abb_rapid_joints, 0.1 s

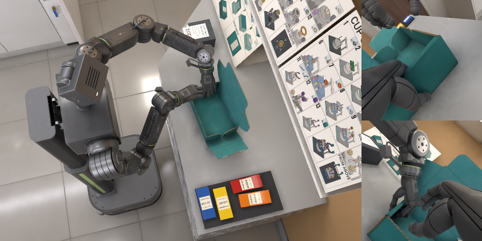R joints 12 -8 -42 122 -19 -81 18, 461 66 119, 36 12 -93, 88 29 38, 32, tips 13 17 105, 18 61 105, 4 61 105, -11 62 102, -23 63 91. L joints 64 36 -76 77 104 -64 -66, 531 110 16, 0 0 -100, 10 100 0, 3, tips 14 -33 103, 18 -49 106, 3 -48 104, -10 -45 102, -23 -44 91. Torso joints 766. Base. Camera 261 -554 1534, 8 34 -94, 97 -25 -1
T_ROB_R: MoveAbsJ [12.3,-7.5,-41.6,122.4,-19.3,-80.8,18.5], vmax, fine, tool0;
T_ROB_R: g_MoveTo 31.9;
T_ROB_R: Set_thumb [12.7,16.8,104.6];
T_ROB_R: Set_index [17.6,61.2,105.1];
T_ROB_R: Set_middle [3.7,61.4,105.3];
T_ROB_R: Set_ring [-10.6,61.6,101.9];
T_ROB_R: Set_little [-23.1,63.1,91.2];
T_ROB_L: MoveAbsJ [64.1,36.1,-76.3,77.4,103.7,-64.5,-65.6], vmax, fine, tool0;
T_ROB_L: g_MoveTo 3.0;
T_ROB_L: Set_thumb [14.4,-32.9,103.3];
T_ROB_L: Set_index [18.2,-49.4,105.5];
T_ROB_L: Set_middle [3.4,-47.6,104.4];
T_ROB_L: Set_ring [-10.1,-45.3,101.8];
T_ROB_L: Set_little [-23.2,-44.2,91.3];
Set_torso [765.7];
Set_base [0.0,0.0,0.0];

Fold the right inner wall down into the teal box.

T_ROB_R: MoveAbsJ [12.2,-7.4,-41.5,122.5,-19.2,-80.7,18.5], vmax, fine, tool0;
T_ROB_R: g_MoveTo 32.2;
T_ROB_R: Set_thumb [12.5,17.4,104.3];
T_ROB_R: Set_index [17.6,60.5,105.4];
T_ROB_R: Set_middle [3.7,61.6,105.3];
T_ROB_R: Set_ring [-10.6,61.7,101.8];
T_ROB_L: MoveAbsJ [64.1,36.5,-76.4,78.2,103.5,-64.4,-65.1], vmax, fine, tool0;
T_ROB_L: g_MoveTo 0.0;
T_ROB_L: Set_thumb [17.0,-64.9,83.8];
T_ROB_L: Set_index [16.1,-27.5,95.1];
T_ROB_L: Set_middle [4.3,-39.5,100.3];
T_ROB_L: Set_ring [-9.6,-41.3,100.1];
T_ROB_L: Set_little [-22.7,-44.7,91.2];
